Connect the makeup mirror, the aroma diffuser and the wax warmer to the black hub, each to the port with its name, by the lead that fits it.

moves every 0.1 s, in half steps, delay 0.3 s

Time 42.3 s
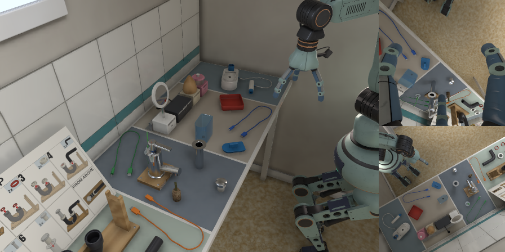C538 R589636472500600501481501402142t500418647i571541647m429541647e669577503

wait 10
B501501500
B503504500
B506507500
B509511500
B511514500
B514518500
B516521500
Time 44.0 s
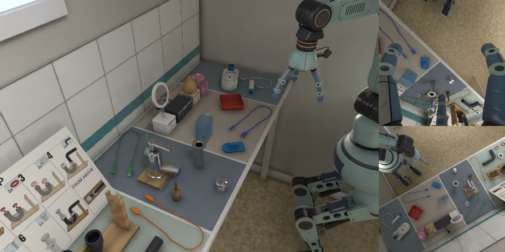C538 R587636470500600501481501402142t500418647i571541647m429541647e667577500

B519524500
B521527500
B523530500
B525531500
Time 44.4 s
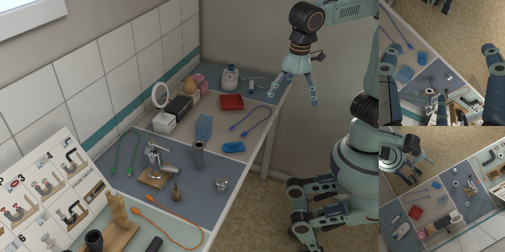C538 R579636464500600501481501402142t500418647i571541647m429541647e658577493

B527533500
B528535500
B529537500
B529538501
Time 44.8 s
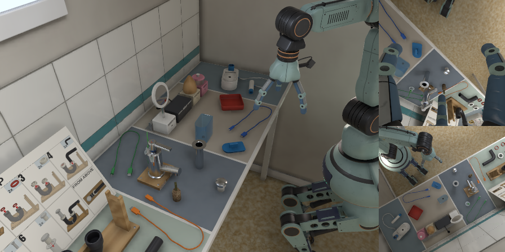C538 R567636453500600501481501402142t500418647i571541647m429541647e645577482

B530538501
B530538500
B531538500
B530538500
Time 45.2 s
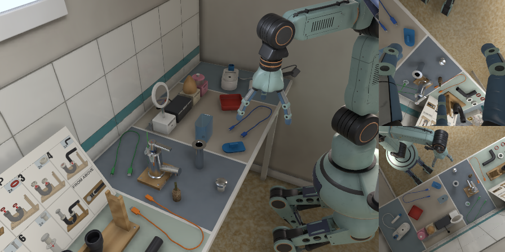C538 R553636441500600501482501402142t500418647i571541647m429541647e633577471

B529538500
B529537500
B528536500
B527534500
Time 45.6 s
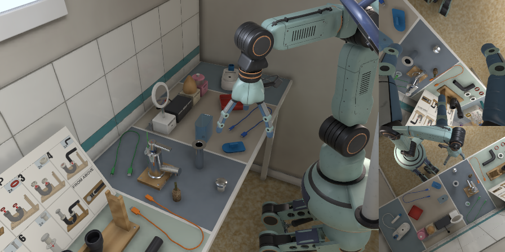C538 R535636425500600501482501402142t500418647i571541647m429541647e613577454

B525531500
B523529500
B521527500
B519524500
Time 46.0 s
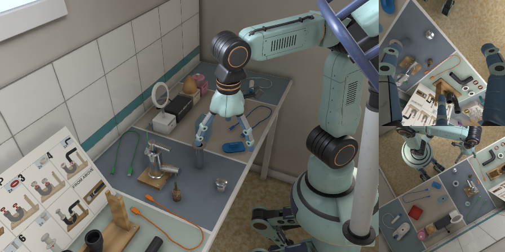C538 R520636412500600501482501402142t500418647i571541647m429541647e599577441

B517521500
B514518500
B512515500
B509511500
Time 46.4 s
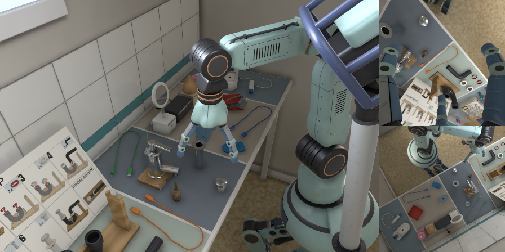C538 R509636402500600501482501402142t500418647i571541647m429541647e589577432

B506507500
B503504500
hold
hold
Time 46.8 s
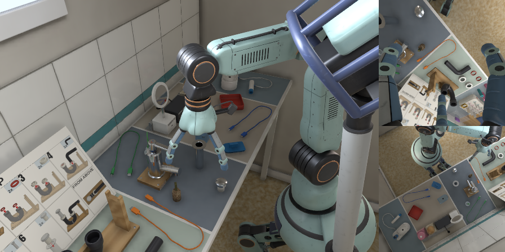C538 R503636397500600501482501402142t500418647i571541647m429541647e584577428

hold
hold
hold
R501500513499508502500t500505500i495497500m505497500
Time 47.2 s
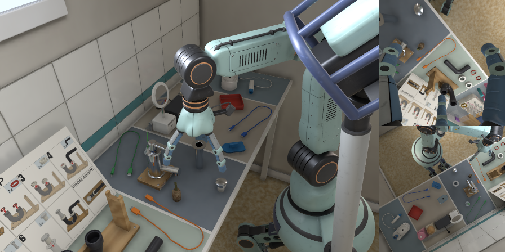C538 R503636397500600501482501402142t500418647i571541647m429541647e583577428

R501500529499516502500t500512500i490494500m510494500
R502504549499528502500i490494500m510494500
R502510568500542504500t500510499i491495499m509495499
R504518586500552504500t500506500i491495500m509495500
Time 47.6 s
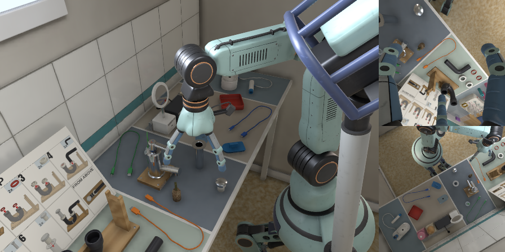C538 R503636399499600501478500403142t500421647i568539647m432539647e585577428

R506526594502560501500t500505500i490495500m510495500
R505534596503562499500t500505500i490494500m510494500
R504540598501564498500t500507500i491495500m509495500
R504542598501564498500t500508500i496498500m504498500
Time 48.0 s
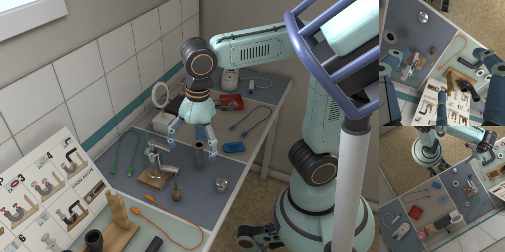C538 R504639415497600500447498415114t500433647i556532647m444532647e591577426

R504544598504564498500t500508500i497498500m503498500
R506544599504562498500i500499500m500499500
R503546602501564498500t500505500i487492499m513492499
R505546603501564498500t500501500i499499500m501499500
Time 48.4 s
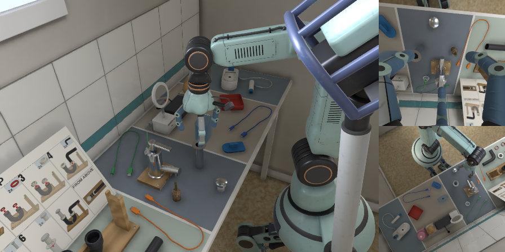C538 R505648436498600501414499450096t500442647i547527647m453527647e590577422

R505546603503564499500t500501500i497498500m503498500
R506546606503562499500t500501500i505503500m495503500
R506546606503560499500
R506548606502558501500
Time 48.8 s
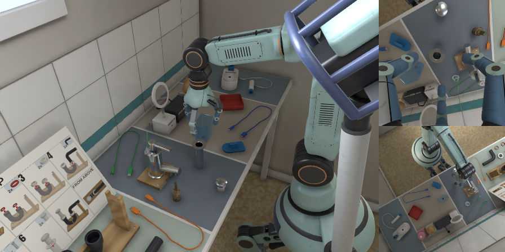C538 R506657458501600502400501495083t500446647i541523647m459523647e582577421

R506548606502558504500t500501500
R506548606502556504500
R505548600502552504500
R504552586502546501500
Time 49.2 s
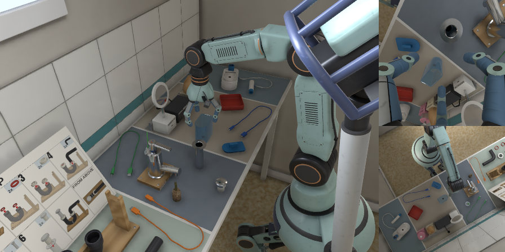C538 R508667480501600502408500539088t500447647i545525647m455525647e571580428

R506554573500542500500
R503552552499532502500
R502546534497522501500
R503536518498514499500
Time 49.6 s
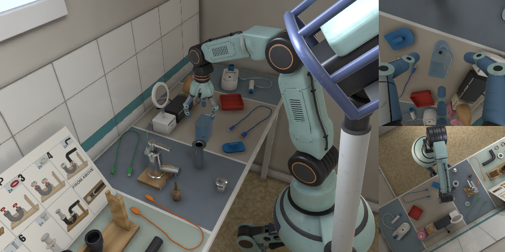C538 R509678500500600502429499571088t500448647i545526646m455526646e562584440

R499524509498508499500
R499510502500504500500
hold
hold
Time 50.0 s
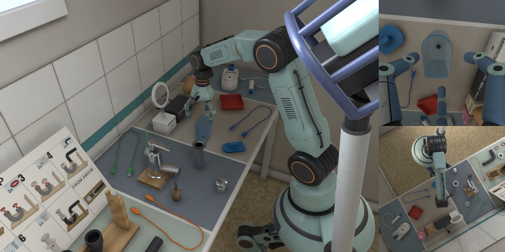C538 R510687507500600500441500581088t500448647i545526646m455526646e558587446

R506518490
R511534483
R506530487
R500520496
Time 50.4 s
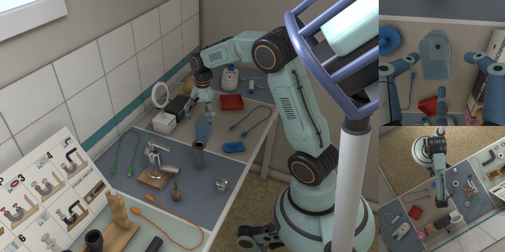C538 R510687507500600500442500581088t500448647i545526646m455526646e558587446

hold
hold
R501500498t500505500i495498500m505498500
hold
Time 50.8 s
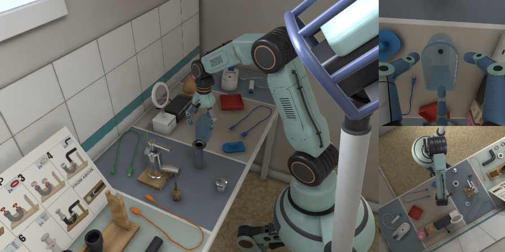C538 R511694505500600500442500581088t500448647i545526646m455526646e557588446

Rt500505500
Rt500505500i496497500m504497500
Rt500505498i496497498m504497498
Rt500505497i496497497m504497497
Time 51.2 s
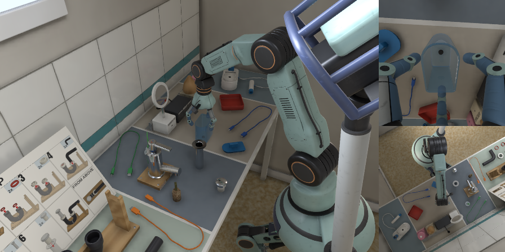C538 R511694504500600500442500581080t500452647i541524647m459524647e557588446

Rt500505495i495497494m505497495
Rt500505494i495498494m505497494
Rt500505494i496498494m505497494
Rt500503500i498499501m502499501
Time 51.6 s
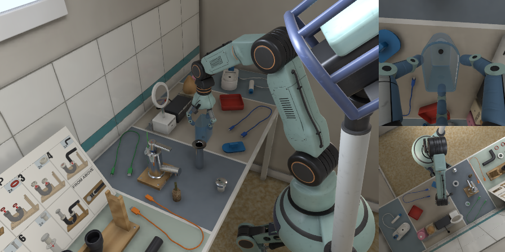C538 R511694504500600500442500581069t500458645i537521644m463521644e557588446

Rt500504502i494496501m506497501
Rt500507501i490494500m510495500
Rt500508499i489493498m511494498
hold
